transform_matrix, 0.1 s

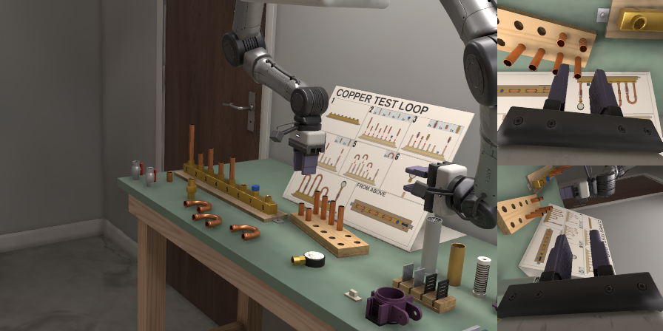R 104 -245 233, 0 100 -1, 0 1 100, 27. L 142 144 155, 0 0 -100, 16 99 0, 30. Base. Camera -902 -1077 586, 56 79 -26, 82 -57 5
right matrix: -1.000 0.003 -0.001 0.104 -0.001 0.005 1.000 -0.245 0.003 1.000 -0.005 0.233; gripper: 0.027
left matrix: -0.987 0.160 0.001 0.142 0.160 0.987 -0.002 0.144 -0.002 -0.002 -1.000 0.155; gripper: 0.030
base: 0.000 0.000 0.000

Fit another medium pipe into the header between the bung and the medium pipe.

left matrix: -0.983 0.186 0.001 0.150 0.186 0.983 -0.002 0.094 -0.002 -0.002 -1.000 0.148
